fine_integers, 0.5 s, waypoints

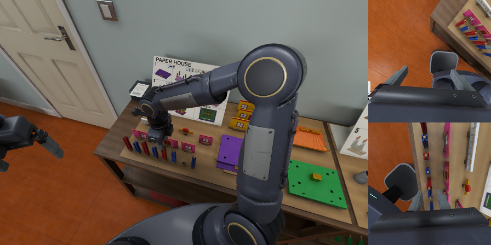R 409 -42 164, 0 -1 -100, 84 -55 0, 36. L 324 279 362, 0 0 -100, 0 -100 0, 110. Base. Camera 45 -21 726, 60 -18 -78, -29 -96 0
40905,-4181,16384,27620,14877,-100,3638,32403,27874,36156,-31412,0,22,11000,0,0,0

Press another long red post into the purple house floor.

41019,-3845,15914,27654,14888,-30,3638,32406,27840,36158,-31411,1,13,11000,2,-1,1
